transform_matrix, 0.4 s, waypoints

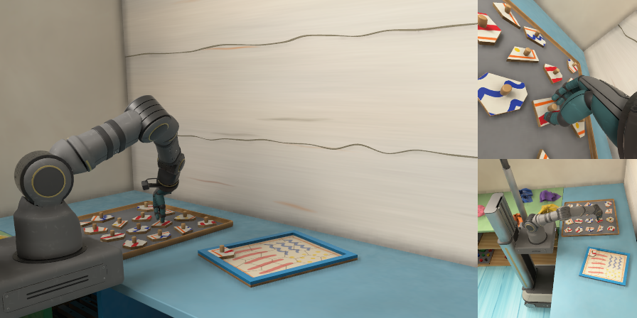R 529 260 793, 0 0 -100, 37 93 0, 26, tips 13 20 104, 18 59 105, 3 59 105. Base. Camera -424 -1091 1228, 68 71 -16, 72 -69 -3
matrix: -0.929 0.369 -0.004 0.529 0.369 0.929 0.001 0.260 0.004 -0.001 -1.000 0.793; gripper: 0.026; thumb: 0.013 0.020 0.104; index: 0.018 0.059 0.105; middle: 0.003 0.059 0.105
base: 0.000 0.000 0.000

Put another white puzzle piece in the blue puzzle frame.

matrix: -0.929 0.369 -0.003 0.529 0.369 0.929 0.000 0.260 0.003 -0.001 -1.000 0.791; gripper: 0.010; thumb: 0.014 0.031 0.104; index: 0.018 0.052 0.105; middle: 0.003 0.051 0.105
